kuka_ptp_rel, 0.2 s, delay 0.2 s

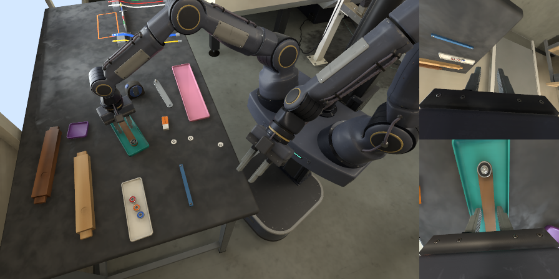R joints 16 54 -12 59 -10 60 77, 583 -422 17, 0 0 -100, 100 -8 0, 32. L joints -78 34 -40 132 87 -24 -50, 413 35 152, 72 3 -69, -4 100 0, 33. Torso joints 535. Base. Camera 663 187 714, -35 -44 -83, -78 62 0

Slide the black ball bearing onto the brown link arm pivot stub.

R: PTP_REL {A1 -1.23, A2 -2.86, A3 -0.28, A4 0.39, A5 -0.04, A6 2.67, A7 0.14}
